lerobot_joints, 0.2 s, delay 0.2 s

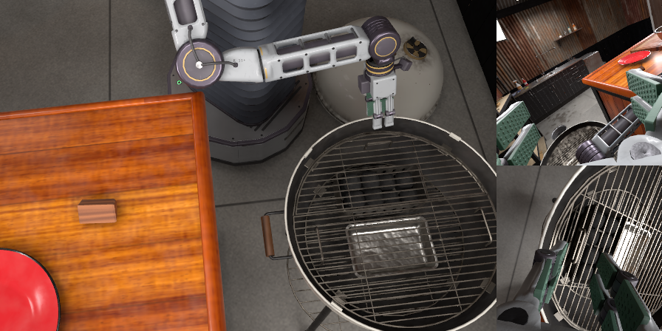R joints 40 32 -57 96 -151 87 2, 611 -157 837, 33 -13 -93, 68 -65 33, 41. L joints 26 18 -16 143 -113 67 -13, 414 -25 1314, 33 -94 -7, -94 -31 -15, 112. Torso joints 402. Camera 749 -850 1927, -26 31 -91, 78 62 -1
{"right_j1.pos": 39.7, "right_j2.pos": 31.8, "right_j3.pos": -57.1, "right_j4.pos": 96.0, "right_j5.pos": -150.6, "right_j6.pos": 87.2, "right_j7.pos": 2.0, "right_grip.pos": 37, "left_j1.pos": 26.0, "left_j2.pos": 18.0, "left_j3.pos": -16.3, "left_j4.pos": 142.6, "left_j5.pos": -112.8, "left_j6.pos": 66.9, "left_j7.pos": -13.2, "left_grip.pos": 100, "t1.pos": 402.1}

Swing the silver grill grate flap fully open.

{"right_j1.pos": 39.2, "right_j2.pos": 30.1, "right_j3.pos": -58.5, "right_j4.pos": 89.7, "right_j5.pos": -152.4, "right_j6.pos": 82.2, "right_j7.pos": 1.7, "right_grip.pos": 23, "left_j1.pos": 26.0, "left_j2.pos": 18.0, "left_j3.pos": -16.3, "left_j4.pos": 142.6, "left_j5.pos": -112.8, "left_j6.pos": 66.9, "left_j7.pos": -13.2, "left_grip.pos": 100, "t1.pos": 402.1}
